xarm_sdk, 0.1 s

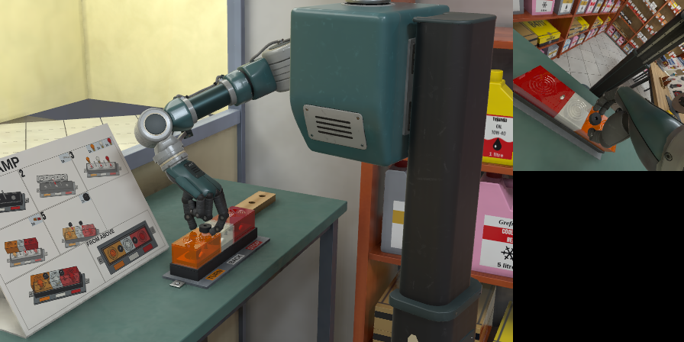R 421 -10 89, 0 1 -100, -96 -27 -1, 35, tips 15 22 124, 24 72 125, 7 71 125, -10 40 66, -21 40 59. Base. Camera -527 954 636, 61 -73 -30, -77 -64 0
arm.set_servo_cartesian([420.9, -10.2, 88.5, -179.7, 0.7, -74.2])
arm.set_gripper_position(307)
arm.move_thumb(15.2, 21.9, 124.3)
arm.move_index(23.9, 71.7, 125.1)
arm.move_middle(6.5, 71.3, 125.1)
arm.move_ring(-9.7, 40.0, 66.0)
arm.move_little(-21.4, 39.6, 59.5)
base.move(0.0, 0.0, 0.0)

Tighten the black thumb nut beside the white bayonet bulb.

arm.set_servo_cartesian([421.5, -10.6, 88.4, -180.0, -0.2, -45.2])
arm.set_gripper_position(182)
arm.move_thumb(15.2, 31.4, 124.3)
arm.move_index(23.9, 62.7, 125.1)
arm.move_middle(6.5, 61.8, 125.1)
arm.move_ring(-9.7, 40.2, 65.5)
arm.move_little(-21.3, 39.6, 59.4)
base.move(0.0, 0.1, 0.0)
